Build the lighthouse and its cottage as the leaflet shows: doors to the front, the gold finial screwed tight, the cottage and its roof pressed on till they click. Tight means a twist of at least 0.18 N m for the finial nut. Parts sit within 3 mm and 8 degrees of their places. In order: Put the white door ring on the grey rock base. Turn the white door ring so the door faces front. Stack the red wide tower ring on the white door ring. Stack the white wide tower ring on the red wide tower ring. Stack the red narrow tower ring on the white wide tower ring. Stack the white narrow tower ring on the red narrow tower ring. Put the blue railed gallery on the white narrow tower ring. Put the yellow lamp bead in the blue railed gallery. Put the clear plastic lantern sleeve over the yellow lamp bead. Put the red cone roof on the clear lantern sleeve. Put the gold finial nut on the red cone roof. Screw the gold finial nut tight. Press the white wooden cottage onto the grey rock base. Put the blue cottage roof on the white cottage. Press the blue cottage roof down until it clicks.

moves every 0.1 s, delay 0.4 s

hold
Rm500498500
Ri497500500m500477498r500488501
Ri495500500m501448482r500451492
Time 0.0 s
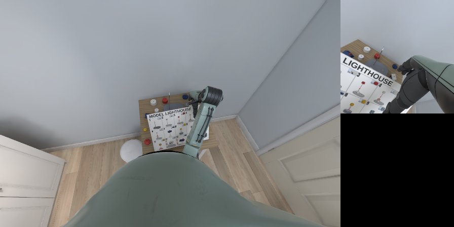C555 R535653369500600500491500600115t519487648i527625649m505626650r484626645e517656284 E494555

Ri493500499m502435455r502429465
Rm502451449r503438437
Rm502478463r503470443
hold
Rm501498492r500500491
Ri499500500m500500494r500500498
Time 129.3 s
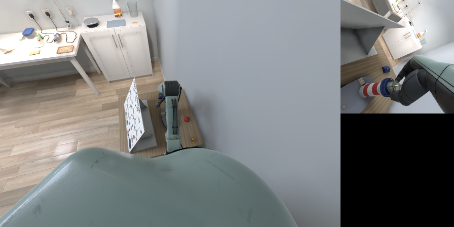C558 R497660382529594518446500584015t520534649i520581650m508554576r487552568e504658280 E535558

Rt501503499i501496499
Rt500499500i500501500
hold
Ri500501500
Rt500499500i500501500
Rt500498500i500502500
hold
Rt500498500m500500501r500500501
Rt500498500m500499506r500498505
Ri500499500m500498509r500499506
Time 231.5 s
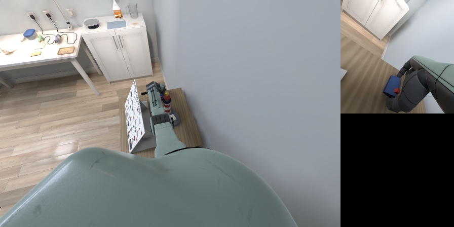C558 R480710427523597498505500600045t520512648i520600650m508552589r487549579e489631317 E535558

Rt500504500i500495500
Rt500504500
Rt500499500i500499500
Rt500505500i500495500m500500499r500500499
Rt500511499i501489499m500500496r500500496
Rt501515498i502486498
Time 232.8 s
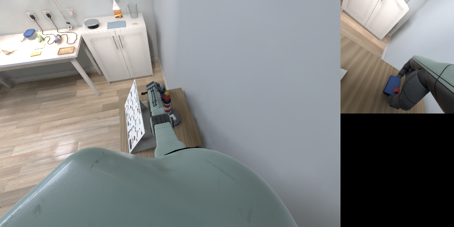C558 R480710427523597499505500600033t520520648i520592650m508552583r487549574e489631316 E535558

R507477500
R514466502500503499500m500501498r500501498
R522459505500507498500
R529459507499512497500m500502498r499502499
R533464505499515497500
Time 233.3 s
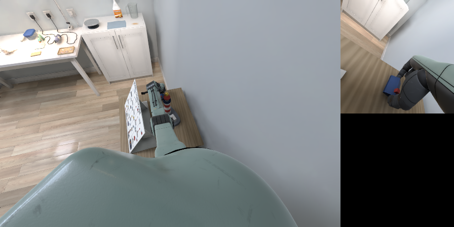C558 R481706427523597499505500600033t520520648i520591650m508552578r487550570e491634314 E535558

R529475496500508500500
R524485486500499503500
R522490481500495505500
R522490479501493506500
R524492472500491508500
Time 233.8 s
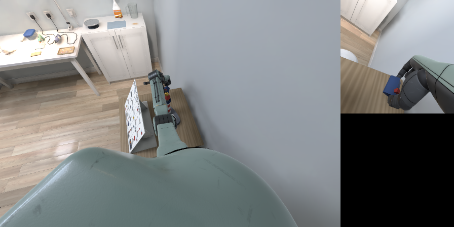C558 R495686429525597495523499597034t520520648i520591650m508554576r486552568e494633316 E535558

R526493467500490509500
R526494461500489510500
R526496455499488511500
R523499452499485506500
R518502450499482498500
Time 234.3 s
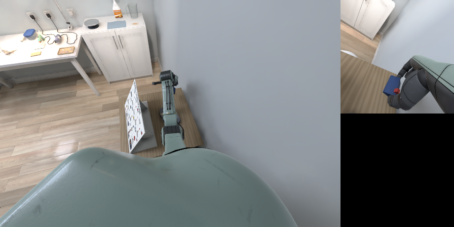C558 R507681416513599499510500600034t520520649i520591650m508554575r486552568e506646301 E535558

R512506449500481494500
R508509448501481492500
R503512449501481491500
R498514451502481491500
R489516460502485494500
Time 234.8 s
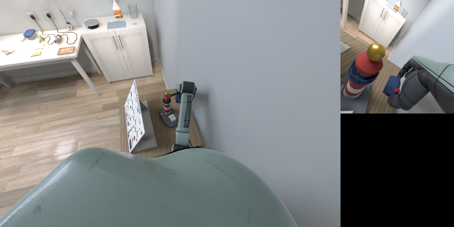C558 R518679391506600502481499598034t520520649i520591650m508554575r486552568e513657280 E535558

R479517472500491496500t502516498
R477515484499496498500
R481511492
R489506497
R497502499500500500500
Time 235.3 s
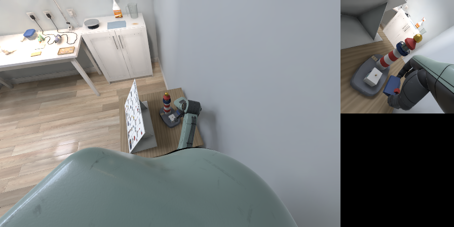C558 R517686366518598511451499587034t520520649i520591650m508554575r486552568e509664257 E535558

hold
R500500500
hold
R497501503499500501500
R493501505
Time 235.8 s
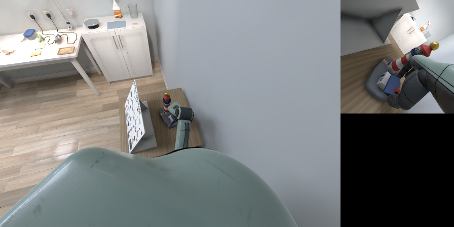C558 R510690363520597511449500586034t520520649i520591650m508554575r486552568e508664253 E535558

R491501507499499502500
R491502507498499502500
R492502507498500502500
R493503506499500502500
R495504504
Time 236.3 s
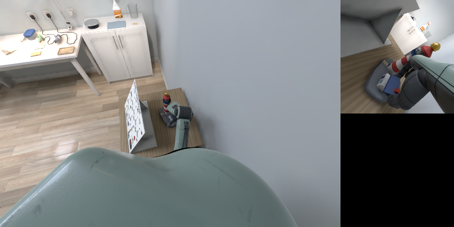C558 R507691365518598510449500586034t520520649i520591650m508554575r486552568e508664256 E535558

R498504501
hold
R500501500
hold
hold
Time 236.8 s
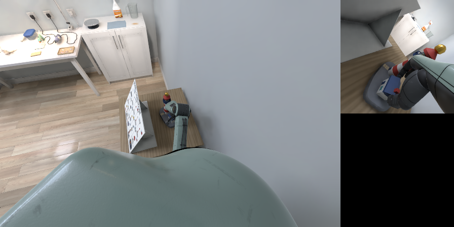C558 R504692367516598508449501586034t520520649i520591650m508554575r486552568e508664259 E535558

R500502500
R500505499
R500506499
R500505500
hold
hold
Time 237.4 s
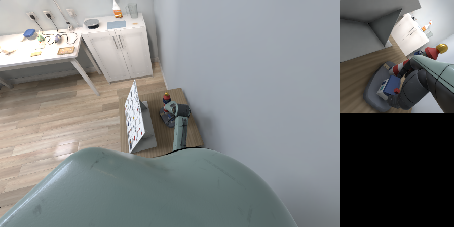C558 R504694367516598508449501586034t520520649i520591650m508554575r486552568e508664258 E535558

R500501500t501512498i501488498
Rt500504500i500496500
Rt500499500i500501500
hold
Rt500499500i500501500
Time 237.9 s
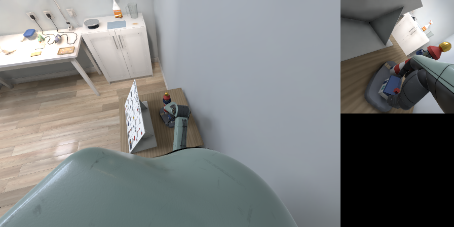C558 R504695367516598508449501586034t520520649i520592650m508554575r486552568e508664258 E535558

hold
Rt500498500i500502500
Rt500497500i500503500
Rt500498500
Ri500501500m500499505r500498504
Rt500501500m500498509r501497507
Rm500499510r501497508
Rt499501500m500499508r500499507
Rm500500505r500500505
Rm500500503
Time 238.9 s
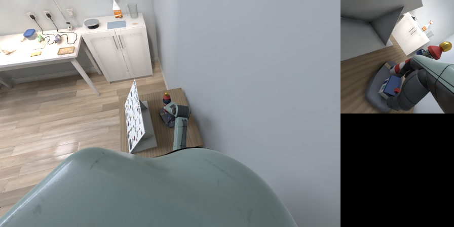C558 R504695367516598508449501586040t520516649i520596650m508554578r486551570e508664258 E535558

R499498500m500500502r500500502
R497492498
R496486497
R495483496
R496483496499502500500t500501500i500498500
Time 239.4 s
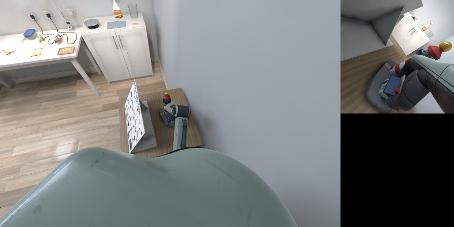C558 R504695367516598508449501586039t519517649i520596650m508552588r487549579e508664258 E535558

R500487494500509500500t500505500i500495500
R504492493500518501500t500508500i500492500
R505496494500525502500t500511500i500490500
R505497497500529502500t500511500i500489500
R504498500500529502500t500510500i501488500
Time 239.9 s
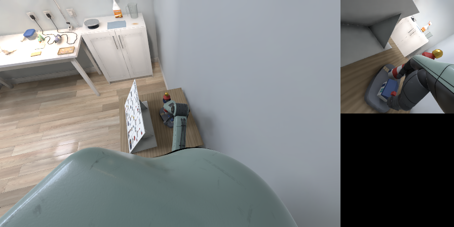C558 R502687366516598508452501587038t519517649i520595650m508552589r486549579e507664257 E535558

R503499502500529503500t500510500i501488500
R502500502500530504500t500508500i501494500
R501501502500530504500t500504500i501496500
R501501502501530503500t500499500i500498500
R501500503502529503500t501503499i501494499m500500499r500500499
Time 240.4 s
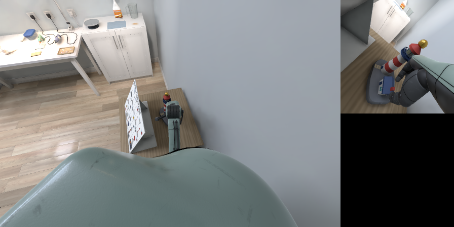C558 R505685363513599500500500600016t519531649i520580650m508552589r486549579e506664255 E535558

R501502504502527503500t500501500i500499500m500500501r500499500
R500504505501526502500t500502500
R499505505501524502500m500500501r500500501
R499506505502522502500
R499505504502519501500
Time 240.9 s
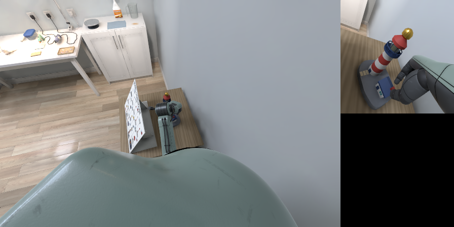C558 R505686364504600497555500584006t520537648i521572650m508552589r486549579e503663261 E535558

R499503503501514500500
R499502502500507500500
R500501501
hold
hold
